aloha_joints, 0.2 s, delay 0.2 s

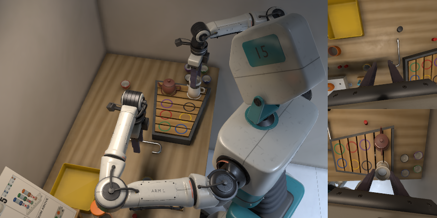R joints 119 41 -108 102 -69 88 37, 449 -189 146, 0 0 -100, 33 -94 0, 54. L joints 103 51 -87 112 -77 99 -87, 410 220 138, 0 0 -100, 52 -86 0, 41. Torso joints 291. Base. Camera -94 645 1159, 41 -47 -78, -76 -65 -1
[1.796, 0.897, -1.510, 1.956, -1.352, 1.735, -1.518, 0.32, 2.074, 0.715, -1.881, 1.773, -1.198, 1.531, 0.654, 0.43, 0.291, 0.000, 0.000, 0.000]

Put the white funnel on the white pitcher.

[1.794, 0.898, -1.511, 1.958, -1.354, 1.733, -1.518, 0.32, 2.041, 0.722, -1.907, 1.800, -1.234, 1.481, 0.666, 0.39, 0.292, 0.000, 0.000, 0.000]
